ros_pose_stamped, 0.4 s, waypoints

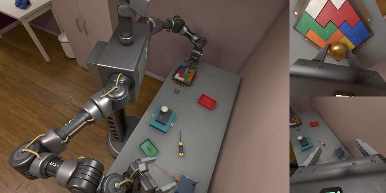R 325 -520 507, 71 48 -52, 68 -65 33, 110. L 469 466 57, 0 0 -100, -27 96 0, 58. Base. Camera 277 -649 1173, -11 55 -83, 98 22 2
right_pose: {position: {x: 0.3250, y: -0.5195, z: 0.5074}, orientation: {x: -0.767, y: -0.416, z: -0.486, w: 0.048}}
right_gripper: {position: 0.1100}
left_pose: {position: {x: 0.4686, y: 0.4660, z: 0.0571}, orientation: {x: -0.135, y: 0.991, z: 0.001, w: 0.000}}
left_gripper: {position: 0.0580}
base: {forward: 0.0000, left: 0.0000, turn_left: 0.000}

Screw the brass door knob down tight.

right_pose: {position: {x: 0.3248, y: -0.5196, z: 0.5075}, orientation: {x: -0.767, y: -0.416, z: -0.487, w: 0.048}}
left_pose: {position: {x: 0.4689, y: 0.4660, z: 0.0570}, orientation: {x: -0.393, y: 0.920, z: 0.001, w: 0.000}}
left_gripper: {position: 0.0480}
